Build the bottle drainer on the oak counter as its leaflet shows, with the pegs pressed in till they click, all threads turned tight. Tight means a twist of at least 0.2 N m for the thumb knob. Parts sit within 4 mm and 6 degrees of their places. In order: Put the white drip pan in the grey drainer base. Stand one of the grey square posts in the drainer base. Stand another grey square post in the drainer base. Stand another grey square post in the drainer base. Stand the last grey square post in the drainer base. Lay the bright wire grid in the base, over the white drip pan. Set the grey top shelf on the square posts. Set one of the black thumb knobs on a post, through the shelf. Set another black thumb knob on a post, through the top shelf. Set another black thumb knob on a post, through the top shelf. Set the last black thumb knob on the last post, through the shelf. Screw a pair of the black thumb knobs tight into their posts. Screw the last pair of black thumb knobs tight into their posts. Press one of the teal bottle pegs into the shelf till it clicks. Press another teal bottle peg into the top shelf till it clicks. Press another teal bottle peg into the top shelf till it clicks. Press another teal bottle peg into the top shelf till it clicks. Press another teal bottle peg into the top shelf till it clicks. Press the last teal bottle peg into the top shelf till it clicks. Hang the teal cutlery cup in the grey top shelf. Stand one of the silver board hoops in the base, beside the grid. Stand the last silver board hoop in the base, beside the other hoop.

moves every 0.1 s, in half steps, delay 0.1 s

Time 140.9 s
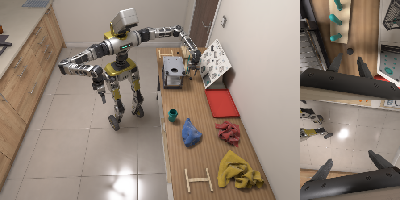C549 R429742465500600500537500407110e369709498 L609798585500600500594500467046e571720641

L500548500
L500540500
L500534500
L500520500
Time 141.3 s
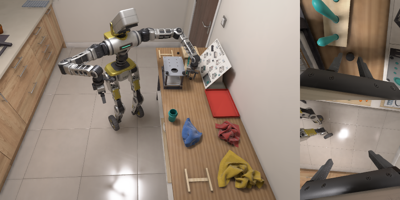C549 R429742464500600500537500407110e369709498 L609807584500600500594500467046e571723639

hold
hold
L500500500500500500460
L500500500500500500460
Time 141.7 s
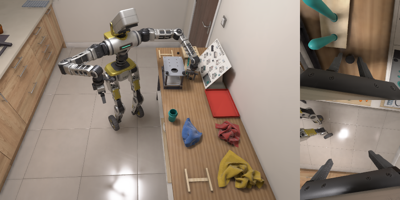C549 R429743464500600500537500407110e369709498 L609809584500600500594500467044e571724638

L500500500500500500471
hold
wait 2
L500478500
L500452500e499480513
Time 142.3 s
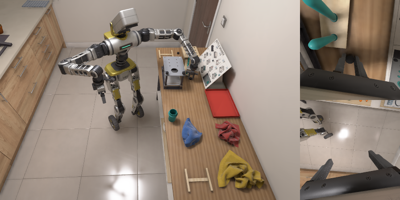C549 R429743464500600500537500407110e369709498 L609809584500600500594500467026e571724638

L500428500
L500414500
L500412500
L500418500
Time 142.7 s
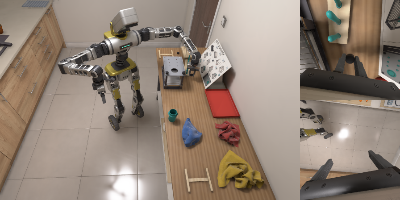C549 R429743464500600500537500407110e369708498 L609795584500600500594500467026e571719642

L500436500
L500456500
L501478501
hold
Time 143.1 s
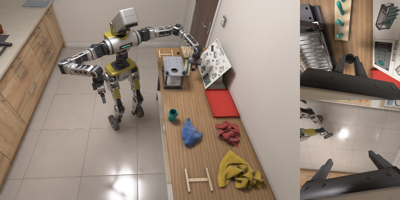C549 R429743464500600500537500407110e369708498 L608781584500600500594500467026e570717645

L500500500
hold
hold
B500500506
B500500516
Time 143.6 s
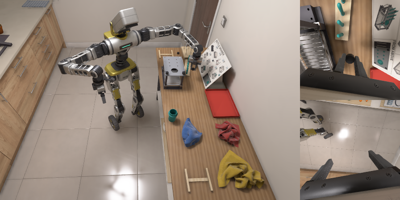C549 R430743464500600500537500407110e369708498 L609780585500600500594500467026e570716645

B500500528
R503500500 L501500501 B500500538
L500500503 B500500548
L500500503 B500500557
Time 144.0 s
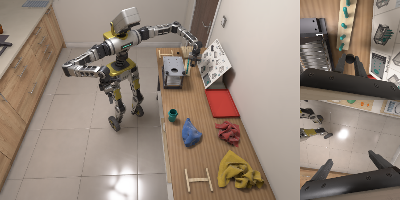C549 R445743463500600500547500412110e382708490 L610780603500600500598500478026e564716659

R501500501 B500500565
B500500571
B500500575
B500500578
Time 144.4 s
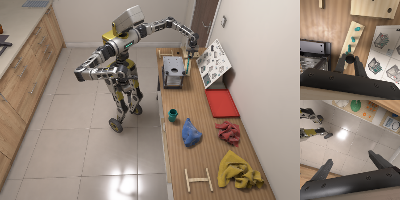C549 R475743467500600500565500424110e407708479 L606780638500600500600500499026e550717682

L500500503 B500500579
B500500579
B500500577
B500500573
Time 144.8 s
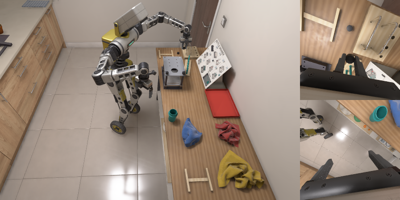C549 R506743477500600500581500441110e437708474 L594780675500600500598500522026e529717705

B500500567
L500500497 B500500560
B500500552
B500500542
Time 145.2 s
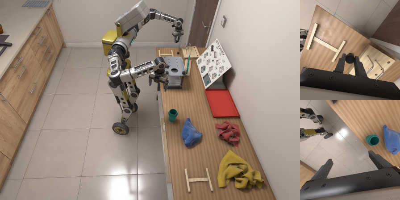C549 R526743489500600500589500455110e456708474 L580780698500600500593500538026e513717716

R499500499 L501500499 B500500532
B500500521
B500500510
R499500499 L503500497
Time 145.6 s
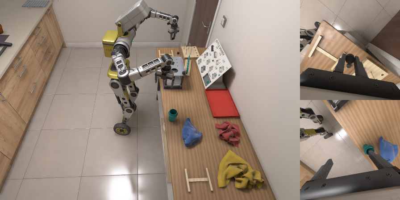C549 R535743497500600500593500463110e469708476 L571780709500600500589500546026e501717722

hold
hold
L499500501
hold
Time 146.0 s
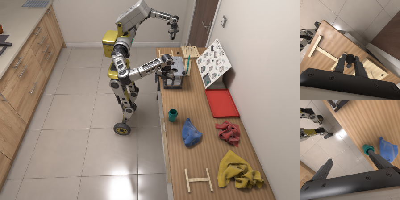C549 R535743496500600500593500463110e469708476 L572780709500600500589500546026e501717722

hold
hold
L502494474
L506488445
L508480416500498500500
